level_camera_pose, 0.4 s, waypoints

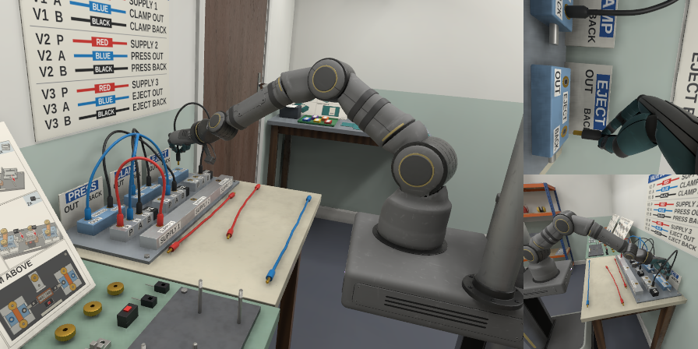R -230 306 1111, -21 65 73, -97 -23 -8, 0, tips 11 32 104, 14 45 105, 5 38 52. Base. Camera 402, 2 31 95, 100 -7 0
R443576528479565573403477492000t500500500i500500500m500500500 B500500500

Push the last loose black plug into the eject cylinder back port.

R443579528479565573403477492000t502508498i501491497
